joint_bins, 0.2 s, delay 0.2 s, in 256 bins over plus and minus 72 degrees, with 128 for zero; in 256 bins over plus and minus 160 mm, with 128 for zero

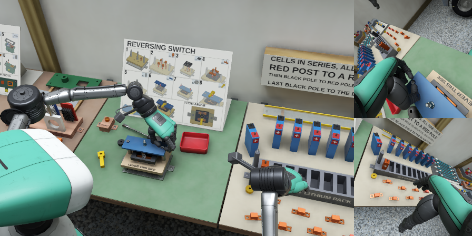R joints 73 65 -39 109 -114 89 -147, 534 -308 1069, 0 0 -100, 100 0 0, 96, tips 15 -12 123, 21 106 124, 4 106 125, -13 107 122, -28 104 102. L joints 103 48 -96 90 120 -61 -49, 532 122 947, -1 0 -100, -13 99 0, 6, tips 18 -32 106, 18 -62 108, 7 -43 74, -10 -40 66, -21 -39 59. Torso joints 225. Base. Camera -41 -550 1926, 50 52 -69, 68 -73 -5

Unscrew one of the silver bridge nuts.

128 128 128 128 128 128 128 255 128 128 128 128 128 128 128 128 128 128 128 128 128 128 128 128 111 127 106 130 101 90 14 128 128 128 128 128 128 128 128 128 128 128 128 128 128 128 128 128 128 128
